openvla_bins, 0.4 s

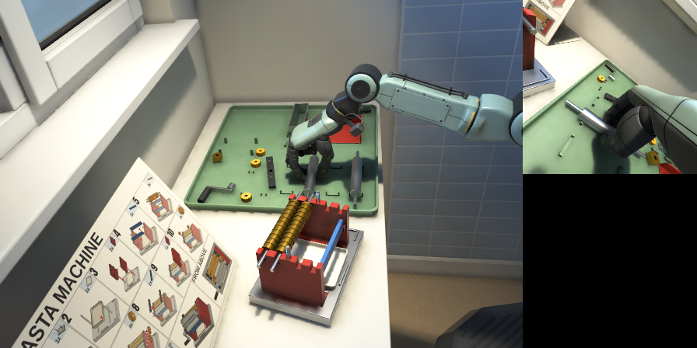R 123 -2 1156, 12 80 59, -98 -2 22, 19, tips 20 37 148, 30 75 150, 8 75 149, -13 49 75. Base. Camera 720, -11 -80 -59

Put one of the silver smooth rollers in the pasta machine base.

125 107 113 128 128 128 9 128 128 128 128 128 128 128 128 128 128 129 125 128 128 128
